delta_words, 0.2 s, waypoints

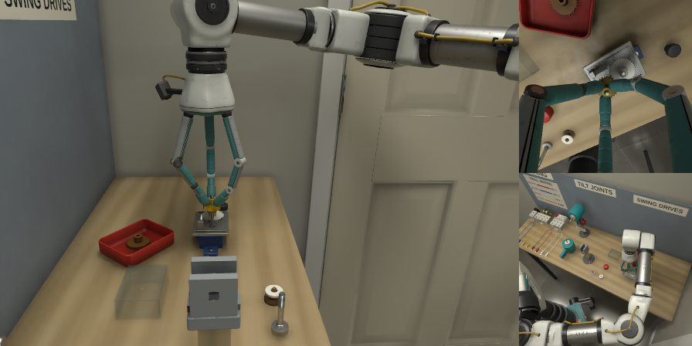R -71 272 588, 2 100 -2, 82 -1 58, 9, tips 0 -8 199, 10 6 199, -11 6 200. Base. Camera 361, 1 36 93, 100 -3 0

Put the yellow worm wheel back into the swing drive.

R down 20 away 1 close 9t500506498i492497497m508496497 B500500500
